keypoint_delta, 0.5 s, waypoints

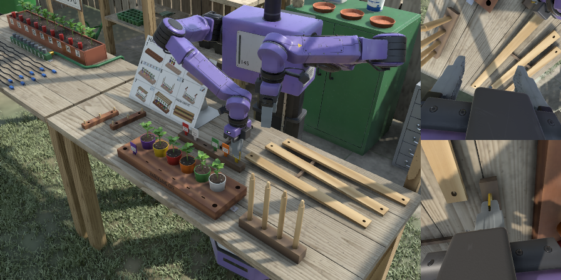R 89 931 1227, 0 100 0, -67 0 -74, 2. L 171 686 1079, 0 100 0, 30 0 95, 78. Base. Camera 1008, 0 58 81, 100 1 0

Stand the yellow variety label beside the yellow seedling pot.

R478424499496500498502500504 L500500500 B500500500
